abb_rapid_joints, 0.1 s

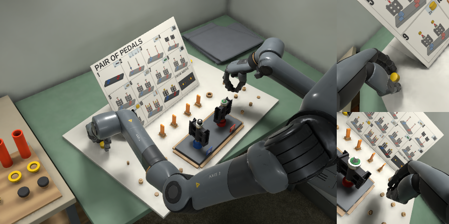R joints -8 18 -14 130 10 -80 11, 472 -217 124, 0 0 -100, 98 17 0, 10, tips 17 32 124, 25 58 124, 6 59 125, -13 42 57. L joints 34 29 -29 67 38 -50 5, 701 237 31, -1 0 -100, -95 30 1, 33, tips 16 -22 123, 26 -71 124, 6 -71 124, -13 -40 66. Torso joints 719. Base. Camera -34 740 1045, 46 -54 -71, -75 -66 0
T_ROB_R: MoveAbsJ [-8.3,17.9,-13.7,129.9,10.0,-80.1,11.0], vmax, fine, tool0;
T_ROB_R: g_MoveTo 9.7;
T_ROB_R: Set_thumb [16.6,32.4,124.0];
T_ROB_R: Set_index [24.5,58.2,124.5];
T_ROB_R: Set_middle [5.6,59.0,125.0];
T_ROB_R: Set_ring [-13.5,42.1,56.7];
T_ROB_L: MoveAbsJ [33.6,28.6,-28.9,67.0,37.5,-50.5,4.7], vmax, fine, tool0;
T_ROB_L: g_MoveTo 33.0;
T_ROB_L: Set_thumb [16.4,-21.8,123.4];
T_ROB_L: Set_index [25.8,-71.4,124.5];
T_ROB_L: Set_middle [5.6,-71.1,124.4];
T_ROB_L: Set_ring [-13.1,-40.2,66.5];
Set_torso [719.2];
Set_base [0.0,0.0,0.0];

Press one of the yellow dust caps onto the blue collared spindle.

T_ROB_R: MoveAbsJ [-6.1,19.7,-14.6,133.0,16.4,-83.4,6.3], vmax, fine, tool0;
T_ROB_R: g_MoveTo 0.0;
T_ROB_R: Set_thumb [17.7,43.3,121.3];
T_ROB_R: Set_index [24.5,53.5,122.9];
T_ROB_R: Set_middle [5.6,54.4,123.0];
T_ROB_R: Set_ring [-13.3,41.4,57.2];
T_ROB_L: MoveAbsJ [33.7,28.3,-29.1,66.2,37.5,-49.8,4.4], vmax, fine, tool0;
T_ROB_L: Set_thumb [16.5,-21.7,123.4];
T_ROB_L: Set_index [25.7,-71.4,124.5];
T_ROB_L: Set_middle [5.6,-71.4,124.4];
T_ROB_L: Set_ring [-13.1,-40.2,66.6];
